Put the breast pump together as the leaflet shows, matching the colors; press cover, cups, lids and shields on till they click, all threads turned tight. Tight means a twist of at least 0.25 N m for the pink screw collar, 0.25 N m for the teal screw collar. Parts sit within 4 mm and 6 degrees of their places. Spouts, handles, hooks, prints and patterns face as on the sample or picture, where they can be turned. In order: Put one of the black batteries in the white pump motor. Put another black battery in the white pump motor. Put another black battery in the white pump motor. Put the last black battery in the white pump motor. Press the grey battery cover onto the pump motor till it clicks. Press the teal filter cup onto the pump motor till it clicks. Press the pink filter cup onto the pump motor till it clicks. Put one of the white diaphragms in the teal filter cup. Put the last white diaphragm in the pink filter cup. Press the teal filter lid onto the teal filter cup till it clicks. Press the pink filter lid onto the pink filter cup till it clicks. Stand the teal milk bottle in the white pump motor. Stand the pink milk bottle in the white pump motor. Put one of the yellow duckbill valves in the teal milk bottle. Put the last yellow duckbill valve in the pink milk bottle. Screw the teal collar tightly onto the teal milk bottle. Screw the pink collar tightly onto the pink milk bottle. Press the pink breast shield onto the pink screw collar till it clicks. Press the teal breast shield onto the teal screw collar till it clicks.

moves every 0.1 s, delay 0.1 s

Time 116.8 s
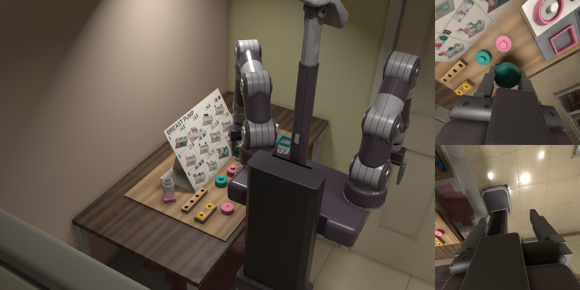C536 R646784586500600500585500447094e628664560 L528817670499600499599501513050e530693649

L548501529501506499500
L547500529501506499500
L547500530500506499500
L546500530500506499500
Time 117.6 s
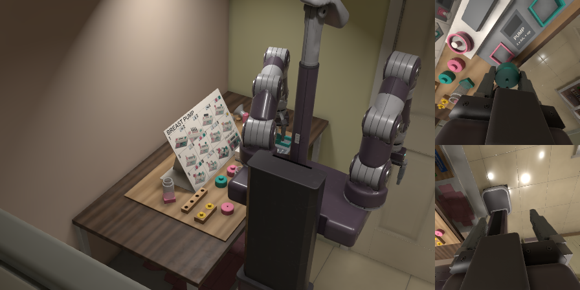C536 R646784586500600500585500447094e628664560 L568818697499600499600501496050e555706656

L544500531501506499500
L539500528501505499500
L533500524501504499500
L524500517501503500500
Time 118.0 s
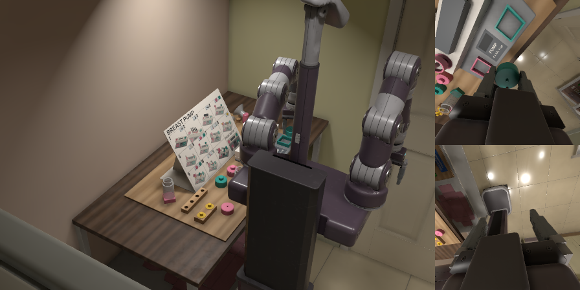C536 R646784586500600500585500447094e628664560 L586818710499600499599501488050e563718659

L515500510500502500500
L507500505
L502500501501501499500
hold
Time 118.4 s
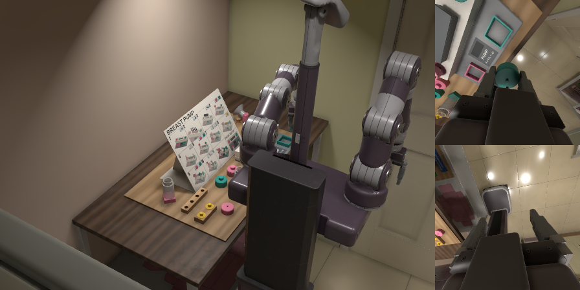C536 R646784586500600500585500447094e628664560 L589819712500600500599500486050e565722660

L500498499500500500500
L500499499
hold
hold
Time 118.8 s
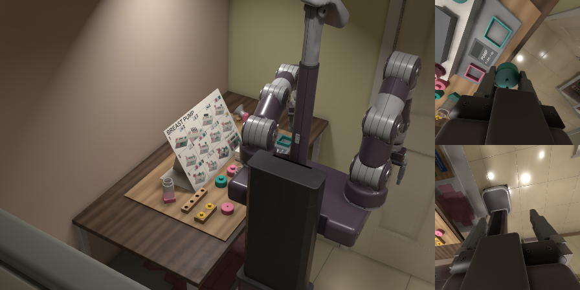C536 R646784586500600500585500447094e628664560 L589819712500600500599500486050e565723660

hold
hold
L499499499
hold
L499499499
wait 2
B503499503
B510494511
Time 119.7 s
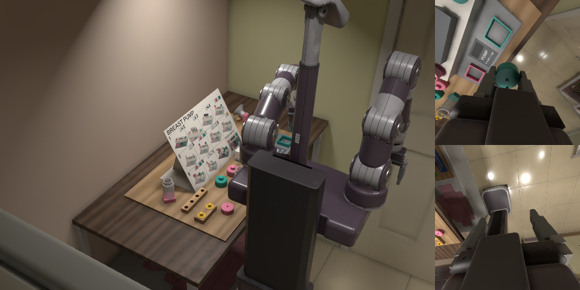C536 R646784587500600500585500447094e628664560 L588818713500600500599500487050e565723660

B520488523
B530482535
B539478545
B546474553
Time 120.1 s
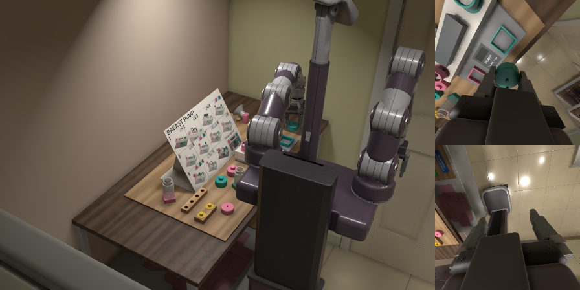C536 R654784601500600501590500456094e639664574 L585818721500600500600500496050e567723666

L501500501 B551471559
B555470563
B556470564
B554470563
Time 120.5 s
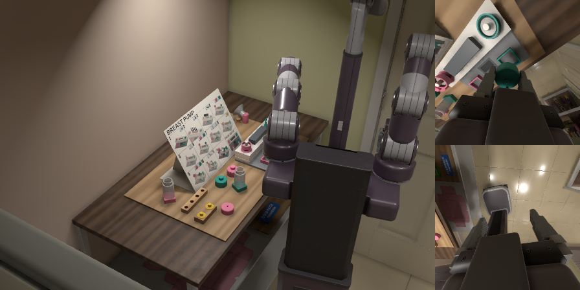C536 R667784631500600500596500473094e657664601 L576818736500600500599500515050e568723679

B550472559
B545475552
B538478544
B529483534
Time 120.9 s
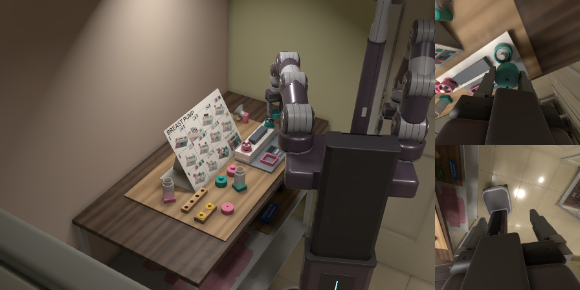C536 R673784661500600500600500491094e668664626 L565819748500600499595500532050e567722689

B519489522
B509495510
hold
hold
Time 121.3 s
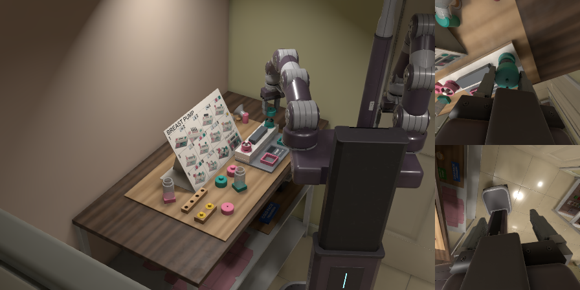C536 R673784666500600500600500493094e669664633 L563818750500600499594500535050e567721692

hold
hold
hold
hold
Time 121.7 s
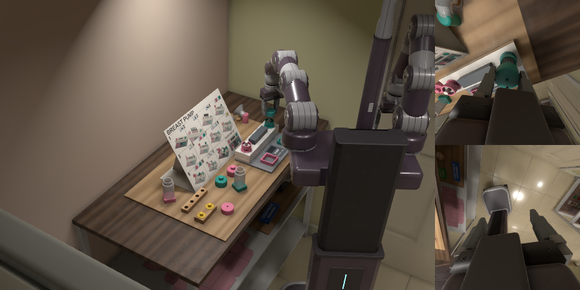C536 R673784665500600500600500493094e669664634 L563819749500600499594500535050e567723692

hold
hold
hold
L500503499
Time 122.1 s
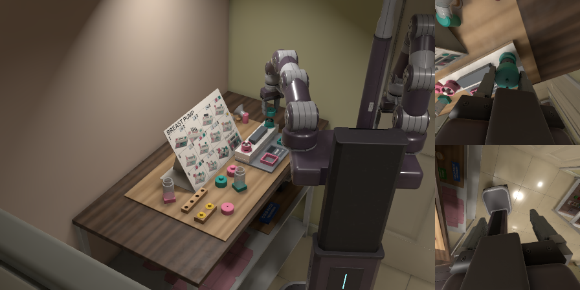C536 R673784665500600500600500493094e670664634 L563818749500600499594500535050e567722692

L500508500
L500508500
L500507499
hold
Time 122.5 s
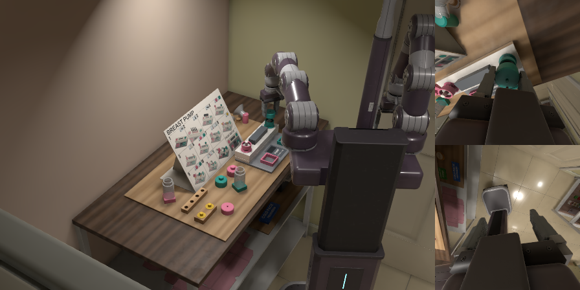C536 R673784665500600500600500493094e670664634 L563822750500600499594500535050e567725692

hold
hold
hold
L501503499
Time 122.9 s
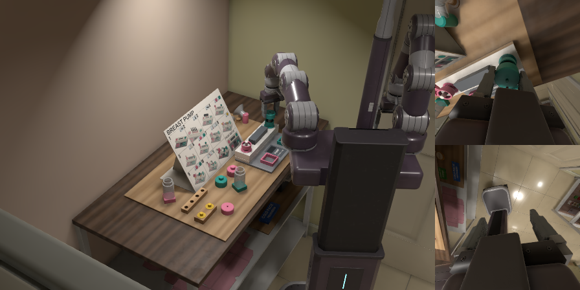C536 R673784665500600500600500493094e670664634 L563822749500600499594500535051e567726692

L501506500501500500500
L500507500
L500507499
L500507499
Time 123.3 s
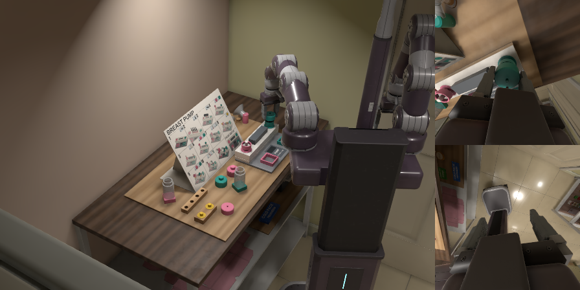C536 R673784665500600500600500493094e670664634 L563826750500600500594500535052e567728693

L500506499
L500506499
L500507499500500500490
L501508499
